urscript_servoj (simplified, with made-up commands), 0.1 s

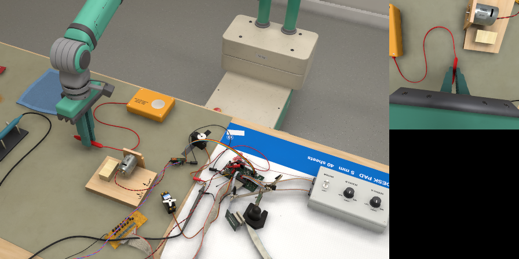R joints 29 79 -97 33 89 -74 95, 846 -178 31, 6 0 -100, 100 1 6, 10. Camera 1425 414 912, -61 -29 -74, -42 91 0
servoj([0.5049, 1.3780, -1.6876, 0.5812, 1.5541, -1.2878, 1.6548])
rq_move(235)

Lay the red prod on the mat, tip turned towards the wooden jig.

servoj([0.5274, 1.4154, -1.7183, 0.6343, 1.5909, -1.3022, 1.6808])
rq_move(254)
